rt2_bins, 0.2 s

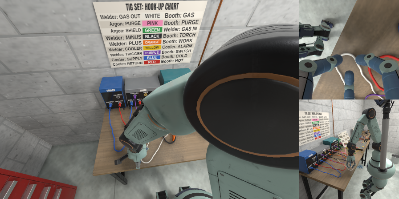R 235 231 69, 1 -1 -100, 100 -5 1, 27, tips 0 -22 146, 18 11 146, -18 11 146. Base. Head -8 46. Camera 52 199 685, 69 -10 -72, -14 -99 0

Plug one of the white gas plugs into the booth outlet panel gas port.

0 133 118 124 129 129 165 209 128 129 128 128 127 128 128 127 128 128 128 128 128 128
